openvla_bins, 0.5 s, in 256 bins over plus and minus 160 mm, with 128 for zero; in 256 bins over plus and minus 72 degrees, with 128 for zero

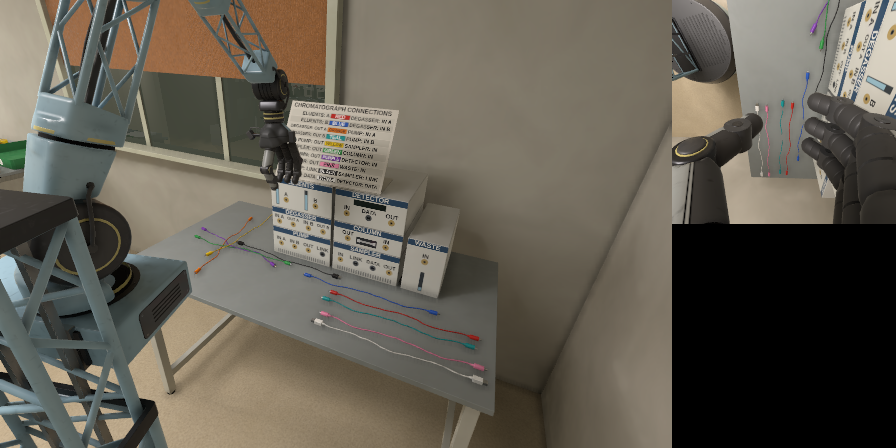R -175 -141 1057, 4 91 41, 42 -39 82, 48, tips 0 -37 176, 30 35 178, 0 35 178, -30 34 178. Base. Camera 774, 4 -89 -45

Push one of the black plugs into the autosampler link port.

127 134 132 128 128 128 81 128 128 128 128 128 128 128 128 128 128 128 128 128 128 128
